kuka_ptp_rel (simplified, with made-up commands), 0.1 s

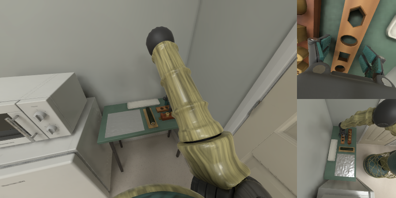R joints 125 9 -37 96 -140 40 -136, 672 -609 745, -1 1 -100, 96 -29 -1, 88. Torso joints 511. Head -31 35. Camera 126 -46 1376, 70 -42 -58, -51 -86 0

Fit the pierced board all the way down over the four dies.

; hold
